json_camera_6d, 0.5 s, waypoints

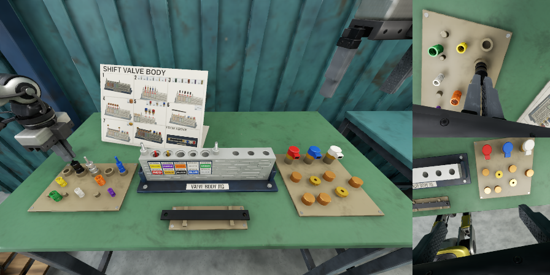R 263 -86 272, 0 77 64, 99 -9 11, 110. L -413 56 478, 0 77 64, -1 -64 77, 5. Base. Head -8 40. Camera 441, 0 -77 -64
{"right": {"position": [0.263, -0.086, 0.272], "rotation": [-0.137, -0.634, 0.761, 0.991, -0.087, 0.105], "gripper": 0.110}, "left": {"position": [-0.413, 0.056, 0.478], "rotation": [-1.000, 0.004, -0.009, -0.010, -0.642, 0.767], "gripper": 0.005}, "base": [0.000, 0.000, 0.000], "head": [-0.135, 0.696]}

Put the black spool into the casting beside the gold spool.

{"right": {"position": [0.263, -0.086, 0.272], "rotation": [-0.137, -0.634, 0.761, 0.991, -0.087, 0.105], "gripper": 0.110}, "left": {"position": [-0.402, 0.012, 0.442], "rotation": [-1.000, 0.005, -0.009, -0.010, -0.642, 0.766], "gripper": 0.000}, "base": [0.000, 0.000, 0.000], "head": [-0.135, 0.696]}
